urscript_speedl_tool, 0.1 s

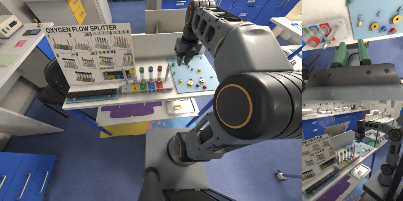R 155 324 421, -1 100 6, 99 0 11, 26. Base. Camera 495, 0 86 52, 100 0 0

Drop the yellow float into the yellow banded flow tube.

speedl(in_tool([-0.013, 0.070, 0.183, 0.03, -0.11, 0.00]), a=5)
rq_move(184)
set_base([0.000, 0.000, 0.00])
